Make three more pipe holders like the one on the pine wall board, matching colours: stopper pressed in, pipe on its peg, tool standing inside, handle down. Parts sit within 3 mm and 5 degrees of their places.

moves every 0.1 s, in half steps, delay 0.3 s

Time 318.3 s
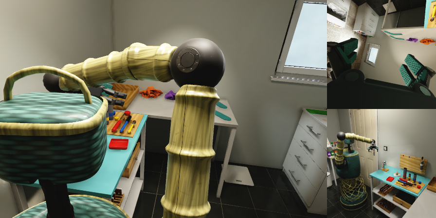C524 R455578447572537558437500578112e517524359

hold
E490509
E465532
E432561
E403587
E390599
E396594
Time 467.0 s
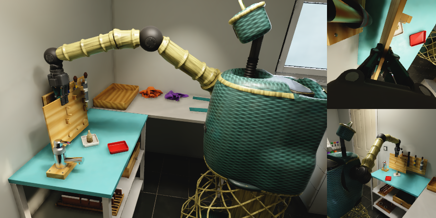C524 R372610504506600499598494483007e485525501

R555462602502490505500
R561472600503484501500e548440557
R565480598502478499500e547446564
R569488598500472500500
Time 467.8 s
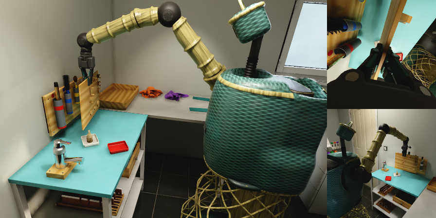C524 R395596546499600499600501505007e505497523

R570504571501444497500
R563506557501440497500
R556508545500440500500
R549508539500440500500
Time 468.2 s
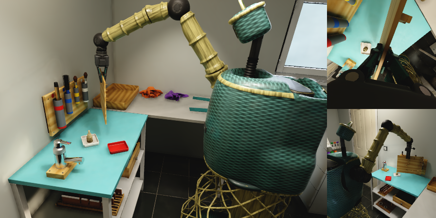C524 R411596565499600500592500539007e517489539

R545510536500440500500e542498578
R536510532500440500500
R529512529500440500500
R518510525501440502500
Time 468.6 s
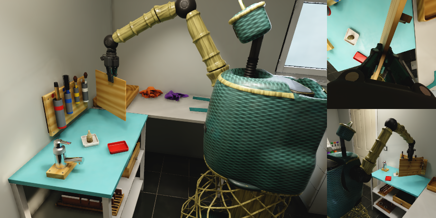C524 R422599575500600500565500576007e527486556

R514510522501442502500
R512510521501442502500
R507512521501442502500
R504514518501440502500e513530562
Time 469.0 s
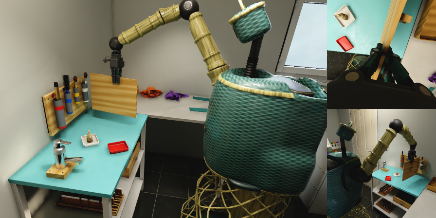C524 R428602581500600500524500597007e534487571

R501512517501440502500
R499512518499440503500
R495510518499442503500
R490512516501442502500
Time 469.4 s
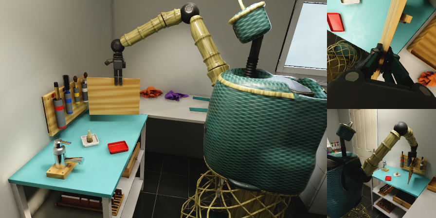C524 R429605585500600500479500598007e537492584

R484512514501440502500
R480514514501440502500
R477512513499440503500
R475512512499440503500e485546540
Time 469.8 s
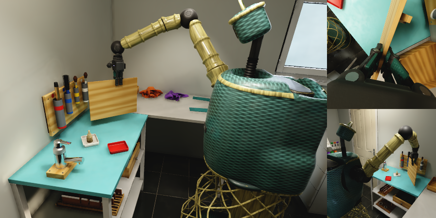C524 R428609589500600500438500579007e537500594

R475512512499440503500e484544536
R475512513501442502500e483542530
R476512511499448503500
R485506507499468503500
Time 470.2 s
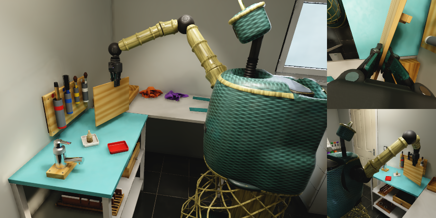C524 R422612592500600500410500543007e534508602

hold
R501492497500498500500
hold
hold
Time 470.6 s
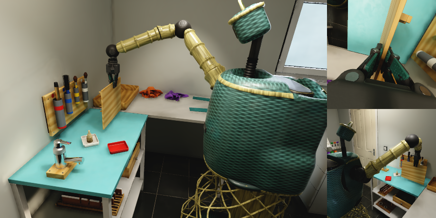C524 R418615595500600500401500513007e531516607

hold
hold
B496500500
R501496497 B486500500
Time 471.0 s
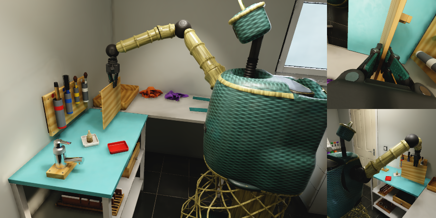C524 R418615594500600500401500512007e531516607

B472500500
B458500501
B448500501
B443500501
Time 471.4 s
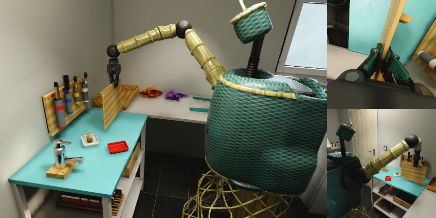C524 R421615594500600500401500513007e534516607

B442500501
B446500501
B453500500
B464500500
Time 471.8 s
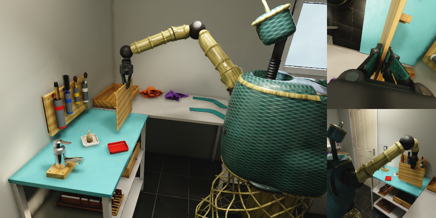C524 R444614592500600500401500512007e554516605

B479500500
hold
hold
hold
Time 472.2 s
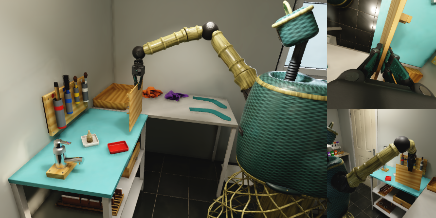C524 R463614591500600500401499512007e574516604

hold
R505492496498498501500
hold
hold
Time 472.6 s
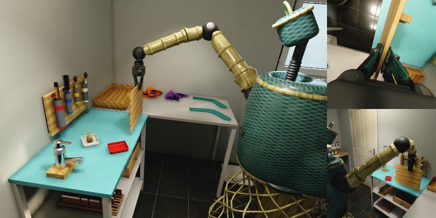C524 R463615591500600500401500512007e576516604

hold
R502494499
hold
R501496497e498492490
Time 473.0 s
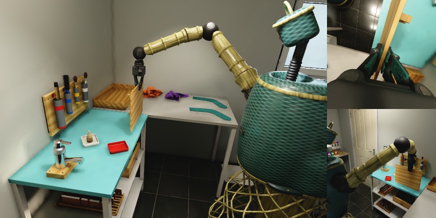C524 R463615591500600500401500512007e576516604

Re493474470
Re488462455
R500494496e487460447
Re483462444
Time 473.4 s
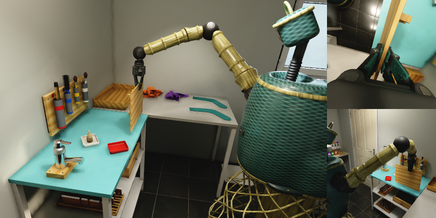C524 R463615591500600499401500511007e576515603

Re482464442
R502496499e482466442
Re482470442
Re482472440
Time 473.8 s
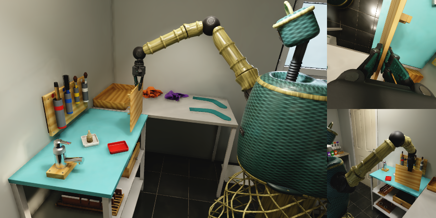C524 R463615591500600499401500512007e573508593

Re480476441
R501496497502500499500
hold
hold
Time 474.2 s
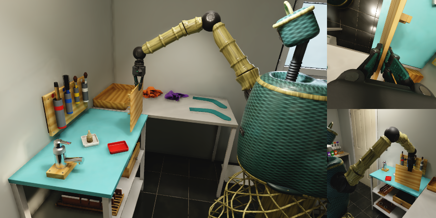C524 R463615591500600499401500512007e569501581

R500498500499500503500
R499504498499500518500
R500514496502500534500
R505520496504502542500
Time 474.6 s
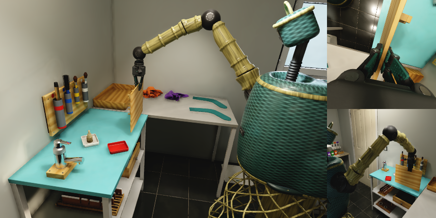C524 R463615591500600500401500512007e568499576

R505522496504502542500
R502530495504500542500
R503542497504500542500
R505550496504500542500
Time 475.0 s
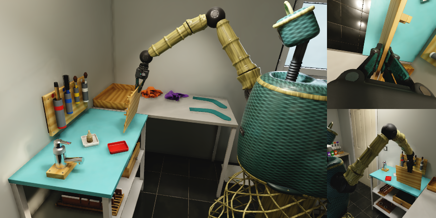C524 R463619591476597503404476512008e574495577

R508554494504500542500
R514560492504500542500
R520566491504500542500e444520468
R528572494506502541500e433536478
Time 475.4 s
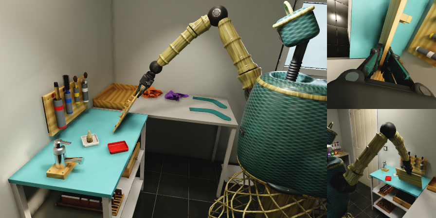C524 R463629590447585506416447511008e577493577

R535574495506502541500
R541576494505500540500
R546576495505500540500
R543578494505500540500e437610564
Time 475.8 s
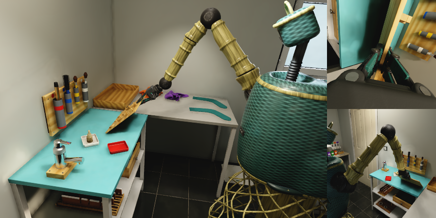C524 R467643589424564509437423509008e566497570

R537580494503500540500e443628577
R533578496502500539500e448636574
R527570497502500534500e457630561
R517542499500500520500e478582539
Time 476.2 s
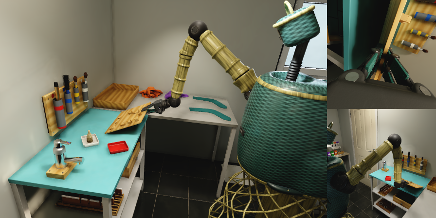C524 R476659587408539511462408505008e551515578

R508512499499500507500
hold
hold
hold
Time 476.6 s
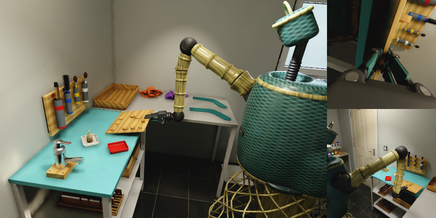C524 R480672587403520511480402502007e542540589

R500500500496500502500
R502510499498500505500
R504530498500500513500
R504542498500502520500
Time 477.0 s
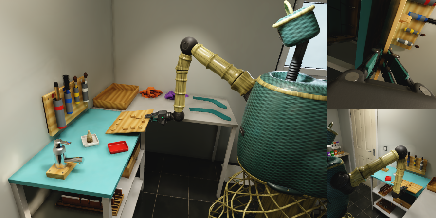C524 R481671587403520512480402502007e542540589

R504544500500500520500
R504536500499500518500e487574519
R504532498499500516500e490568518
R501524497500500511520e495550513
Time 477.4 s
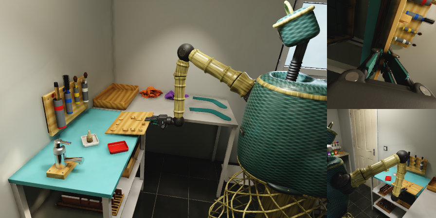C524 R481678587401510513490400501007e539550592

R502512499e498524505
R502502499
hold
R514498496
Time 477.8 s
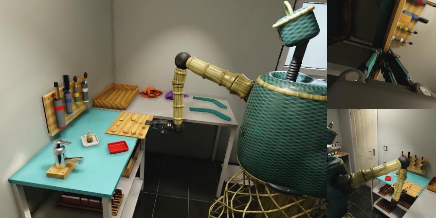C524 R482685587401500513500400500018e536564595

R539500493
R556500492
R557498490499500498500
R537494485499500487493e506474499
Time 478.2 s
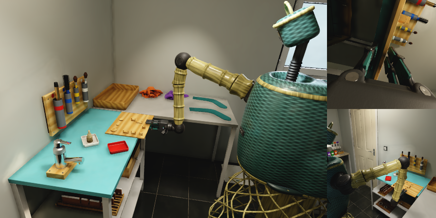C524 R484684586401500512500400501028e536565595

R511488475496500471500e507430481
R490482467495498460486e507398462
R483480464495498456500e510386449
R488484473495500465500
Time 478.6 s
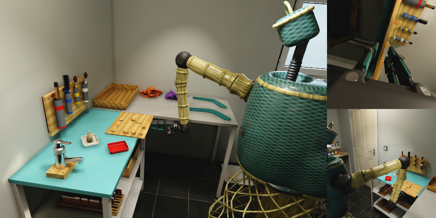C524 R493684584401507512493400502028e537563596

R496492486498500481500
R499498498499500494500
hold
hold
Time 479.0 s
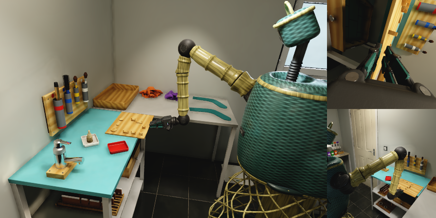C524 R491680578406533511467406505014e539543587

hold
hold
hold
hold
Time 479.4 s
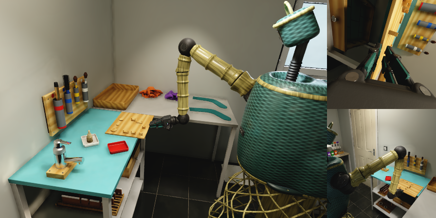C524 R491680578407534511466406505014e539541586

R502500499500500500486
hold
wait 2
R496498500
R478498501
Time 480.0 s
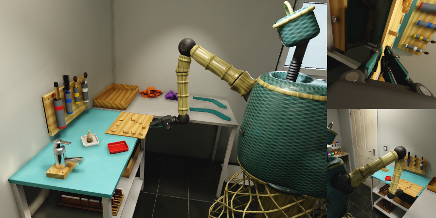C524 R491681578407534511466406505000e539541586

R460498505
R451500507
R449502508e494500492
R451502507e495500494
